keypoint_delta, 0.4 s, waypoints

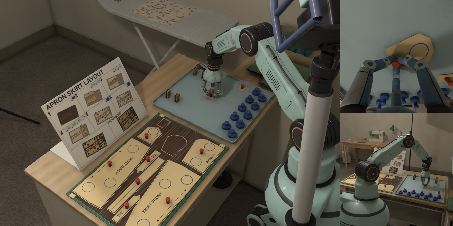R 205 1098 1372, 0 100 0, 96 0 27, 12, tips 0 -15 147, 12 6 148, -12 7 147. Base. Camera 1126, 0 67 74, 100 0 0

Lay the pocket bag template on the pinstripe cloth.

R499483499512500503489501497t500512493i484491489m516491489 B500500500
